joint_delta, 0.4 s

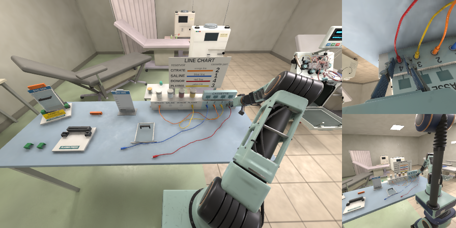R joints 40 55 8 76 47 24 -80, 695 -342 67, 63 2 -77, -4 100 0, 30. Torso joints 386. Base. Camera 1 135 674, 70 0 -71, 0 -100 0

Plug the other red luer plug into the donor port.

R565420555614490525410501 B500500500
